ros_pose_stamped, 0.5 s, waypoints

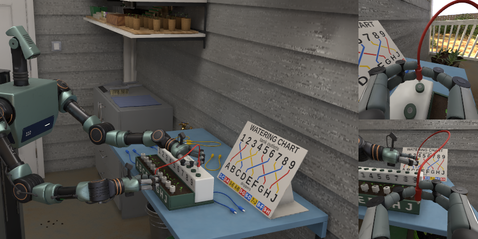R 738 -121 147, 66 75 0, 75 -66 10, 6, tips 0 -13 129, 12 9 130, -12 11 130. L 866 27 174, 88 -44 -19, -46 -88 -10, 6, tips 0 14 129, 12 -9 130, -12 -10 131. Base. Camera 1293 -1579 842, -30 91 -28, 95 32 2
right_pose: {position: {x: 0.7377, y: -0.1213, z: 0.1469}, orientation: {x: -0.630, y: -0.321, z: -0.657, w: 0.260}}
right_gripper: {position: 0.0059}
right_thumb: {thumb_x: 0.0000, thumb_y: -0.0130, thumb_z: 0.1287}
right_index: {index_x: 0.0115, index_y: 0.0088, index_z: 0.1299}
right_middle: {middle_x: -0.0115, middle_y: 0.0112, middle_z: 0.1302}
left_pose: {position: {x: 0.8656, y: 0.0274, z: 0.1743}, orientation: {x: 0.740, y: -0.213, z: 0.628, w: 0.115}}
left_gripper: {position: 0.0058}
left_thumb: {thumb_x: 0.0000, thumb_y: 0.0137, thumb_z: 0.1292}
left_index: {index_x: 0.0115, index_y: -0.0087, index_z: 0.1301}
left_middle: {middle_x: -0.0115, middle_y: -0.0096, middle_z: 0.1305}
base: {forward: 0.0000, left: 0.0000, turn_left: 0.000}

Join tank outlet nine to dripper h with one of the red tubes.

right_pose: {position: {x: 0.7370, y: -0.1196, z: 0.1415}, orientation: {x: -0.630, y: -0.321, z: -0.657, w: 0.260}}
right_gripper: {position: 0.0000}
right_thumb: {thumb_x: 0.0000, thumb_y: -0.0013, thumb_z: 0.1216}
right_index: {index_x: 0.0115, index_y: -0.0002, index_z: 0.1248}
right_middle: {middle_x: -0.0115, middle_y: -0.0006, middle_z: 0.1240}
left_pose: {position: {x: 0.8667, y: 0.0266, z: 0.1699}, orientation: {x: 0.740, y: -0.213, z: 0.627, w: 0.115}}
left_gripper: {position: 0.0000}
left_thumb: {thumb_x: 0.0000, thumb_y: 0.0002, thumb_z: 0.1208}
left_index: {index_x: 0.0115, index_y: 0.0018, index_z: 0.1244}
left_middle: {middle_x: -0.0115, middle_y: 0.0024, middle_z: 0.1238}
base: {forward: -0.0001, left: 0.0002, turn_left: 0.000}
